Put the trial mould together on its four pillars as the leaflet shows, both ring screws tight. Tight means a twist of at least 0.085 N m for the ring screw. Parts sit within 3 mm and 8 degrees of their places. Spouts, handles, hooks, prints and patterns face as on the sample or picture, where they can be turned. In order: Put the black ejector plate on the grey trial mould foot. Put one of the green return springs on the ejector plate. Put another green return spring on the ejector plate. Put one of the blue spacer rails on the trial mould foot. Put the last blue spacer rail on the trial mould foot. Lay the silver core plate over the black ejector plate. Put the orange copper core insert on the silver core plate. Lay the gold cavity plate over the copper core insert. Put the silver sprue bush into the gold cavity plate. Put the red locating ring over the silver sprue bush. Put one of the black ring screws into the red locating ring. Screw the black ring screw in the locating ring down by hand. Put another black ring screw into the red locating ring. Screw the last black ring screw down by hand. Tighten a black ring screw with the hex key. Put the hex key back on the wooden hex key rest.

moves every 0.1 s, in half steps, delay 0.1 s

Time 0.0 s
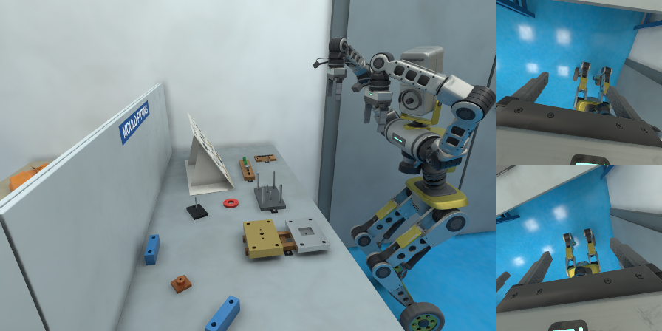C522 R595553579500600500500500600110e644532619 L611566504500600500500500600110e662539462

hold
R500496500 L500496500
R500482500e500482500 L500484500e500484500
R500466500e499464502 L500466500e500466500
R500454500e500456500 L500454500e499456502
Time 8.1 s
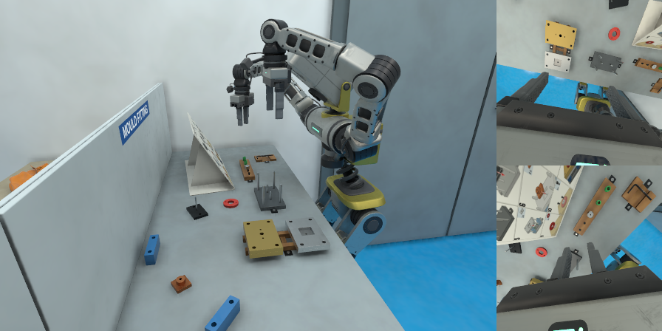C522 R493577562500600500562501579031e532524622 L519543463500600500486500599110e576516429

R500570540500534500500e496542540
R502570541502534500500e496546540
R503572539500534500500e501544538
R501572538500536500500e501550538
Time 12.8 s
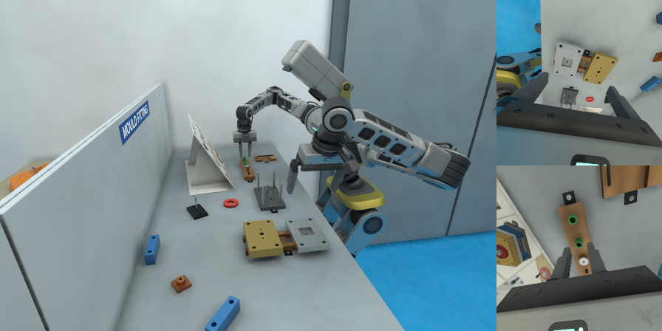C522 R494623587500600500599500513031e534558646 L538584418487595528403494478110e609565403

L471534536500488488500e457522488
L471528536497490490500e455514490
L473524537495490491500e456508494
L475518535493490491500e456506496
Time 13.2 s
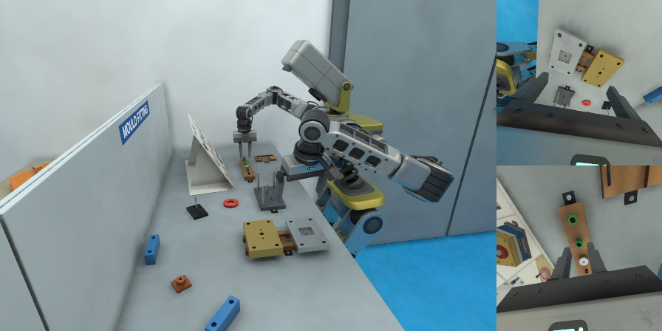C522 R494623587500600500599500513031e534558646 L531592425493596528405503469110e599570401

L477514533489490492500e454502496
Re500498498 L480510529489492492500e460492498
Re500500498 L482508526489492494500e466486499
L483504522486492496500e467486501
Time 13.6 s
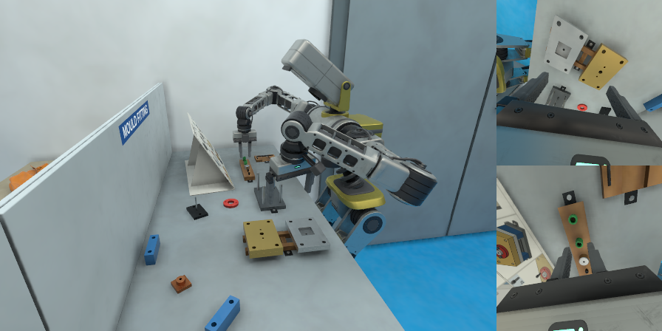C522 R494623587500600500599500513031e534558646 L526595432498598521408506462110e590571400

L487504518486492496500e473486502
L490504515486492496500e477480503
L490502511486492498500e479480503
L493500509488494500500e483482504
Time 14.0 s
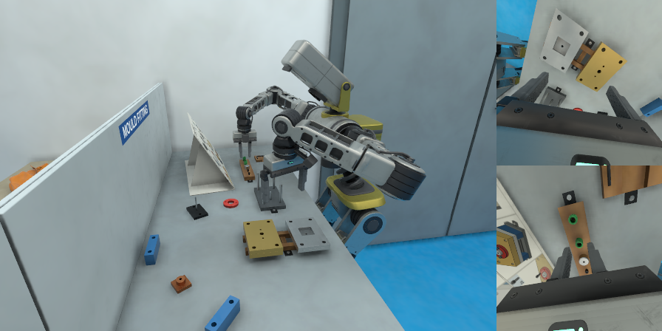C522 R494623587500600500599500513031e534558646 L523596436500599511411505455110e584567400

L495500507490494501500
L495500505492494499500
L497500504494496499500
L498500502496498499500
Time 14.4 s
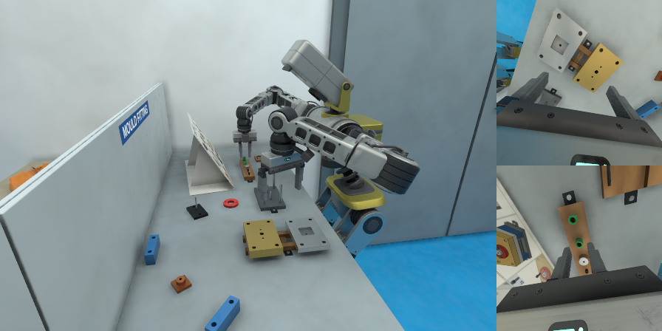C522 R494623587500600500599500513031e534558646 L522596438500600503413501451110e580564401

L500498500496498499500
hold
L500500500
hold
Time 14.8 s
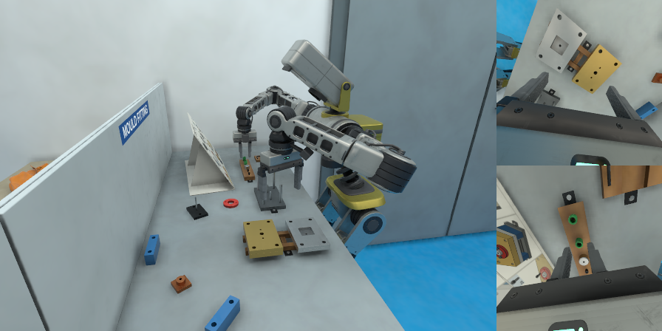C522 R494623587500600500599500513031e534558646 L522596438500600500414500449110e579564401

hold
L484506510500500500462e490488503
L467512522
L445518535
L427524546
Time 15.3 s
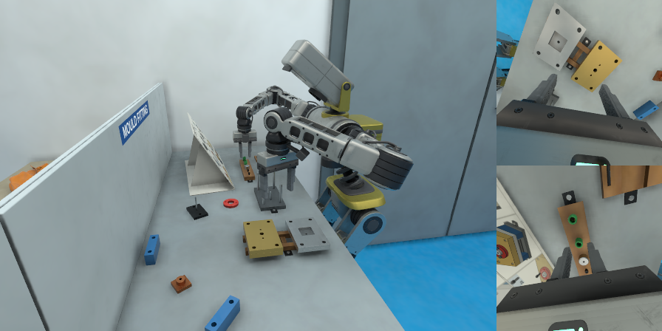C522 R494623587500600500599500513031e534558646 L518597441500600500414500450072e576561402

L418528553502500502500
L413530557
L411530556
L411530556e414488553
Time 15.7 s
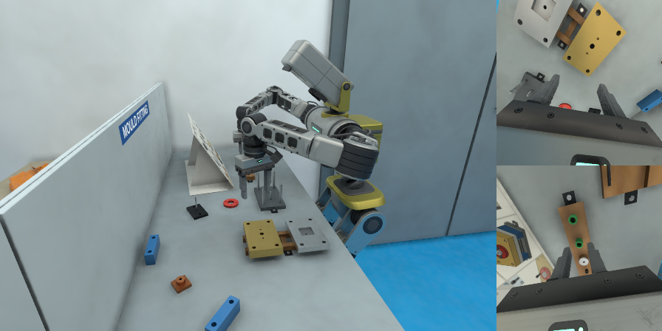C522 R494623587500600500599500513031e534558646 L501603451500600500414500449072e558558408

L411530556
L411528556
L411530556
L411530556
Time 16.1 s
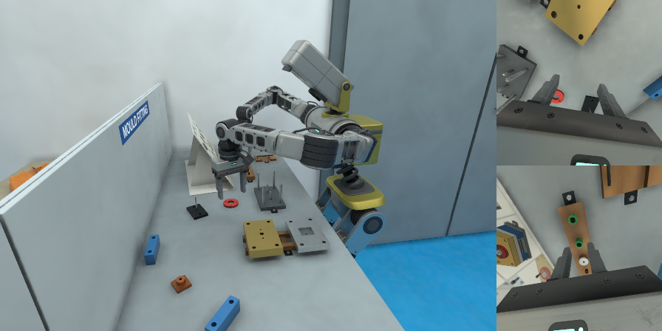C522 R494623587500600500599500513031e534558646 L482610464500600500414500449072e540557421

L411530558
L411528556
L414526553
L423524548
